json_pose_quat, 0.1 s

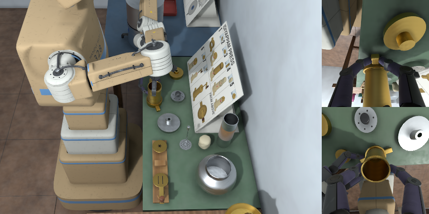R 313 -10 103, 0 0 -100, -10 -99 0, 53, tips 0 -34 146, 0 35 146. L 296 38 15, 15 -49 -86, 95 30 0, 12, tips 0 15 145, 0 -14 146. Base. Camera 277 -942 1219, 4 59 -80, 100 -3 3
{"right": {"position": [0.313, -0.010, 0.103], "rotation": [0.000, -0.999, 0.052, 0.002], "gripper": 0.053, "thumb": [0.000, -0.034, 0.146], "index": [0.000, 0.035, 0.146]}, "left": {"position": [0.296, 0.038, 0.015], "rotation": [0.215, 0.570, 0.777, -0.157], "gripper": 0.012, "thumb": [0.000, 0.015, 0.145], "index": [0.000, -0.014, 0.146]}, "base": [0.000, 0.000, 0.000]}

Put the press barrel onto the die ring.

{"right": {"position": [0.314, -0.010, 0.103], "rotation": [0.000, -0.959, 0.284, 0.002], "gripper": 0.038, "thumb": [0.000, -0.016, 0.142], "index": [0.000, 0.008, 0.139]}, "left": {"position": [0.296, 0.039, 0.014], "rotation": [0.213, 0.570, 0.778, -0.157], "gripper": 0.000, "thumb": [0.000, -0.001, 0.138], "index": [0.000, 0.009, 0.135]}}
